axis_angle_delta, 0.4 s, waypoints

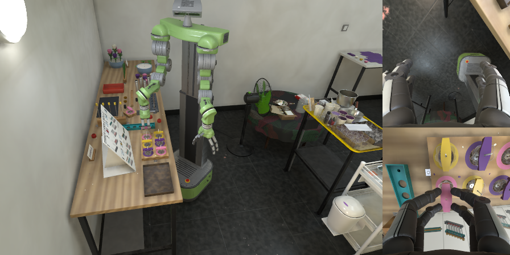R 448 -30 114, 0 0 -100, 67 74 0, 16, tips 19 -16 147, 18 16 146, -18 16 147, -18 -16 147. L 397 429 143, 0 0 -100, 0 -100 0, 126, tips 18 74 147, 18 -74 147, -18 -74 147, -18 74 147. Base. Camera 1407 1015 1122, -67 -46 -58, -59 81 4

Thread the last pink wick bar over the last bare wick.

right position: 0.0 -0.1 -2.3; gripper: 0.1; thumb: 0.0 0.4 -0.1; index: 0.0 -0.4 -0.1; middle: 0.0 -0.6 -0.2; ring: 0.0 0.5 -0.2
left position: 0.0 0.0 0.0; rotation: -0.57 0.80 -0.16 0.2
base: 0.0 0.0 0.0
